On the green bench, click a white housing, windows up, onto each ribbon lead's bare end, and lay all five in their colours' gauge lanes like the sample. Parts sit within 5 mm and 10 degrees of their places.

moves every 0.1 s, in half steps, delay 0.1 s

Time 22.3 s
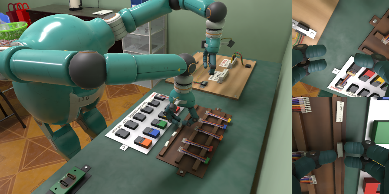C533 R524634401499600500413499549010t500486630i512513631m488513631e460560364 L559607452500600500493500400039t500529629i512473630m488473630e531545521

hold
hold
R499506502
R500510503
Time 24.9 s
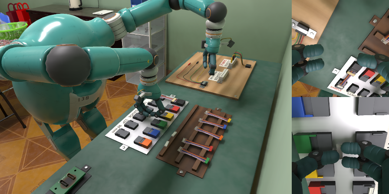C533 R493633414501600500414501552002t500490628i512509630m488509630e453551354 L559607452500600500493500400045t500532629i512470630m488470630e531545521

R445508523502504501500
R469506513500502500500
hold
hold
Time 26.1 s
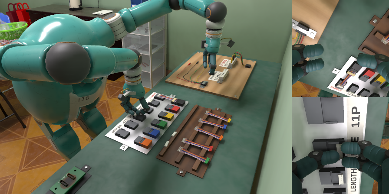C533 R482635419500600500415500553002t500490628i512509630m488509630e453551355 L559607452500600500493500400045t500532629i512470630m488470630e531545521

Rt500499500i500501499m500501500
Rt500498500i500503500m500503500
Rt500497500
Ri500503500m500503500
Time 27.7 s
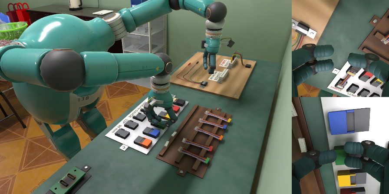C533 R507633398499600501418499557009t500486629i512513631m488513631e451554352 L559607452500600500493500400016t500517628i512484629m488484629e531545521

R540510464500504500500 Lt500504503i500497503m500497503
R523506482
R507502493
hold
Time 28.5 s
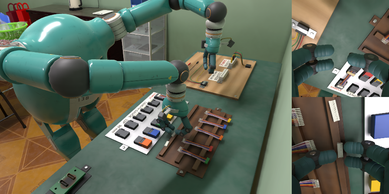C533 R517635389500600500420500559009t500486629i512513631m488513631e453559353 L559607452500600500493500400018t500518629i512483631m488483631e531545521

R499512502
R502510501
R502506501
R500504500
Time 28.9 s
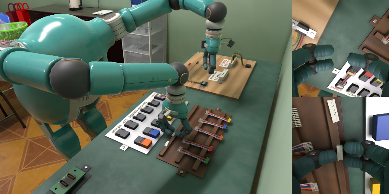C533 R517637390500600500420500559009t500486629i512513631m488513631e453560353 L559607452500600500493500400018t500518629i512483631m488483631e531545521

Rt500504501i500496500m500496500
Rt500505501i500495500m500495500
Ri500495500m500495500
Rt500499500i500499499m500499499
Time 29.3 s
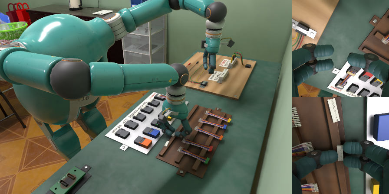C533 R517637390500600500420500559005t500489629i512511631m488511631e453560353 L559607452500600500493500400018t500518629i512483631m488483631e531545521

Rt500501498i500499498m500498498
Rt500502498i500498498
R500500500
R500492500
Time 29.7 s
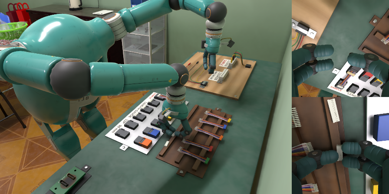C533 R517637390500600500420500559004t500489629i512510630m488509630e453560353 L559607452500600500493500400018t500518629i512483631m488483631e531545521

R496484502e497480500
R476480510498498499500i500498499m500498499e488476489
R452480520e479472481
R429486528500496500500t500502499
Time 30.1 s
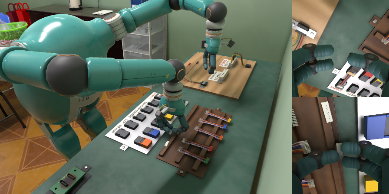C533 R513634391500600500419500559002t500490628i512509630m488509630e452557352 L560607452500600500493500400018t500518629i512483631m488483631e531546521

R414492535
R408500538502496501500
R406500540500496500500e475480480
R406504540500496500500e480480486
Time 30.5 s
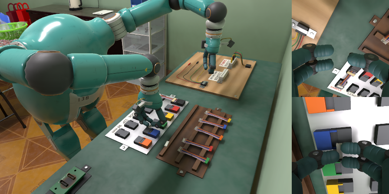C533 R494632399501600500417500556002t500490628i512509630m488509630e446552346 L559607452500600500493500400018t500518629i512483631m488483631e531545521

R410506537502496501500e487486491
R425508530500496503500
R445508523500496503500
R472506512
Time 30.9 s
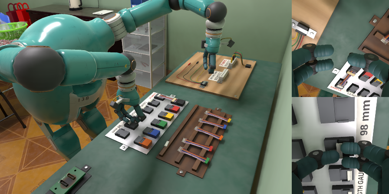C533 R476633406500600500416500554002t500490628i512509630m488509630e442549344 L559607452500600500493500400018t500518629i512483631m488483631e531546521

R493502503500498500500
hold
hold
R503500502500502500500
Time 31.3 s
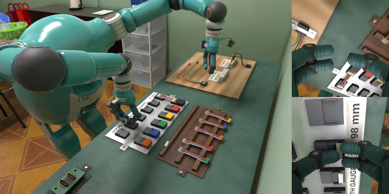C533 R474634407500600500415500553002t500490628i512509630m488509630e442549344 L559607452500600500493500400018t500518629i512483631m488483631e531546521

R505502506500504500500
R504504505
R500506503
R500506500
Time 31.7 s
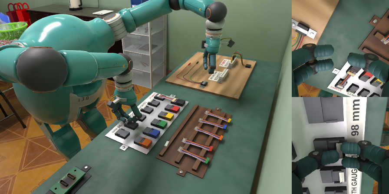C533 R474635408500600500416500554002t500490628i512509630m488509630e443550345 L559607452500600500493500400018t500518629i512483631m488483631e531546521

R500506500i500499500m500499500
Rt500501500
Rt500499500i500501500m500501500
Rt500497500i500502500m500502500
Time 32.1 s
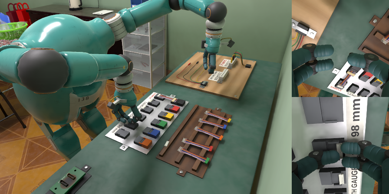C533 R474635408500600500416500554002t500490629i512509630m488509630e444550345 L559607452500600500493500400018t500518629i512483631m488483631e531546521

Ri500503500m500503500
Ri500503500m500503500
Rt500498500
Rt500499500i500502500
R500498500t500499501
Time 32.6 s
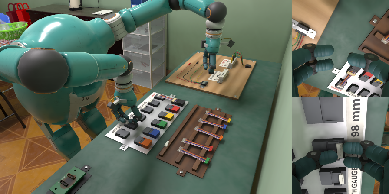C533 R474635408500600500416500554008t500487628i512512630m488512630e444550345 L559607452500600500493500400018t500518629i512483631m488483631e531546521

R500492500
R503486495m500501501
R522486479500498500500
R545488461502494501500
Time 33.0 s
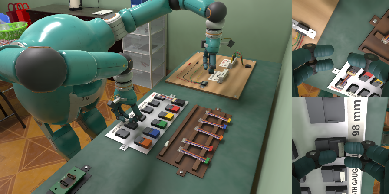C533 R475633407500600500416500554009t500486629i512513630m488512630e443549344 L559607452500600500493500400018t500518629i512483631m488483631e531546521

R562494446502494501500e490502490
R571498437500494500500
R574498437498494499500
R574500437500494500500
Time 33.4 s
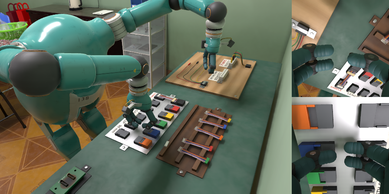C533 R489632395500600500413500550010t500486629i512513630m488513631e441550342 L559607452500600500493500400018t500518629i512483631m488483631e531545521

R574504437500494500500
R568508438500494500500e516514511
R556510449498494499500e516514511
R542510464498496499500e513514509
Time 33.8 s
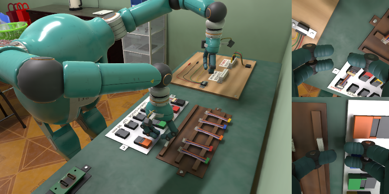C533 R505633381500600501411499546010t500486629i512513630m488513631e443554343 L559606452500600500493500400018t500518629i512483631m488483631e531545521

R520510482
R509498494498498499500
hold
hold
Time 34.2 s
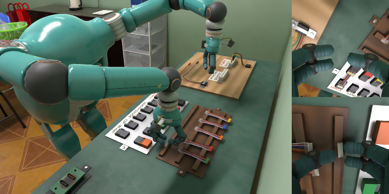C533 R509634378500600500410500544010t500486629i512513630m488513631e445557344 L559607452500600500493500400018t500518629i512483631m488483631e531545521

R499506502
R500510500
R500512500500498500500
R500510500
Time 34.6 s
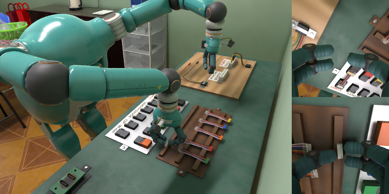C533 R509636378500600500410500544010t500486629i512513630m488513631e445557344 L559607452500600500493500400018t500518629i512483631m488483631e531545521

R500506500
R500504500
Rt500504500i500496500m500495499
Rt500505501m500495500
Ri500496501m500495500
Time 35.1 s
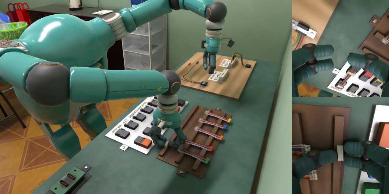C533 R509637378500600500410500544008t500487629i512512630m488512631e445558344 L559607452500600500493500400018t500518629i512483631m488483631e531545521

Rt500499500i500500501m500499500
Rt500500499i500499499m500499499
Rt500502498i500498498m500498498
R500502500 L500502497
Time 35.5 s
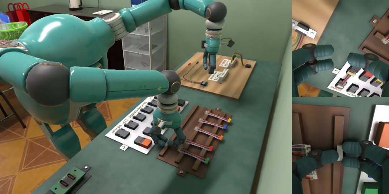C533 R509637378500600500410500544004t500489629i512511631m488510631e445558344 L559607452500600500493500400018t500518629i512483631m488483631e531545521

R500492500i500498499m500498499 L501508481500510500500
R496484502 L500516461500520500500
R476480510501502498500m500498499 L500526441500524500500
R452480520501506498500 L499534428501524498500
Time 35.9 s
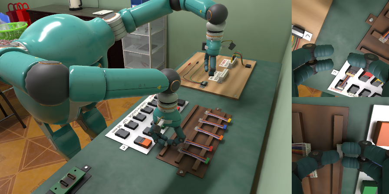C533 R509635378500600500410500544002t500490628i512509630m488509630e445557344 L559609448500600500485500401018t500518629i512483631m488483631e533546517

R430486527500506500500t500502499m500498499e467472477 L499536421501524498500e516510425
R414494535500506500500i500498499e463472476 L500538417498524499500
R406498540500506500500e463480476 L500540412498524499500
R405500538502506501500e468484480 L500544417500524500500
